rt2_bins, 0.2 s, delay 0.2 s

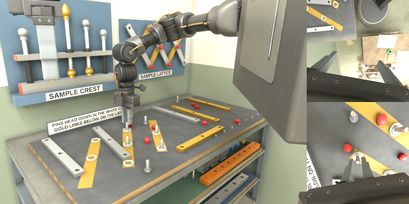R 494 -420 66, 0 0 -100, -87 49 0, 20. L 483 108 376, 0 0 -100, -54 84 0, 110. Camera 265 456 433, 13 -95 -30, -99 -14 1

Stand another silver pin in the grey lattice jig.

0 111 106 133 128 128 139 194 128 128 128 128 128 128 0
